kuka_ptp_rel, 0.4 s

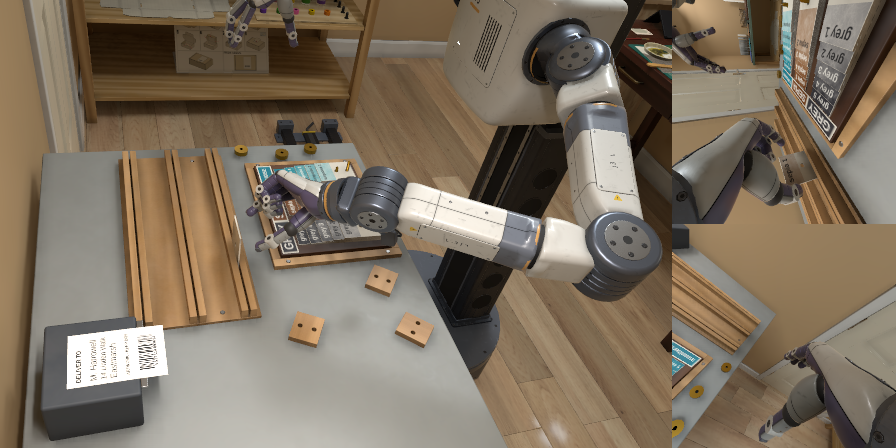R joints 92 41 -79 120 -118 92 -105, 520 -115 192, 0 0 -100, 100 0 0, 96, tips 15 -12 123, 21 106 124, 4 106 125, -13 107 122, -28 104 102. L joints 47 67 -55 105 94 -32 -87, 600 263 69, 76 -2 -65, 2 100 0, 42, tips 15 -8 125, 15 -86 126, 6 -44 74, -10 -40 66, -21 -39 59. Torso joints 638. Camera 799 936 731, -33 -67 -67, -94 29 17

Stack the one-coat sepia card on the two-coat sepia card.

R: PTP_REL {A1 -0.01, A2 -0.02, A3 0.00, A4 -0.05, A5 0.00, A6 -0.02, A7 -0.03}
L: PTP_REL {A1 -0.25, A2 -0.19, A3 0.22, A4 -0.57, A5 1.08, A6 0.07, A7 -1.41}
L: GRIP(41.9)
